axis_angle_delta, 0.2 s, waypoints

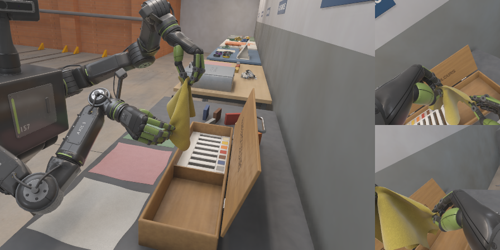R 561 26 1057, 83 45 -34, 51 -86 10, 0, tips 16 42 123, 22 55 126, 5 54 124, -13 50 122, -28 52 109. L 583 93 1184, 11 -18 -98, -99 0 -11, 0, tips 16 -45 122, 22 -58 126, 4 -55 124, -12 -52 122, -28 -54 109. Base. Camera 804 -595 1357, -27 88 -39, 94 32 7

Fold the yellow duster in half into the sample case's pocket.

right position: -0.1 -0.3 -0.1; rotation: -0.75 0.31 0.59 2.6; thumb: 0.1 1.1 -0.4; index: -0.1 -1.1 -0.4; middle: 0.0 -0.2 -0.1; ring: 0.0 0.0 0.0; little: 0.0 0.0 0.0
left position: -0.2 -0.1 -0.3; rotation: 0.52 -0.64 -0.56 0.6; gripper: 0.0; thumb: 0.0 -1.0 -0.4; index: -0.2 0.9 -0.4; middle: 0.0 0.0 0.0; ring: 0.0 -0.1 0.0; little: 0.0 -0.1 0.0
base: 0.0 0.0 0.0
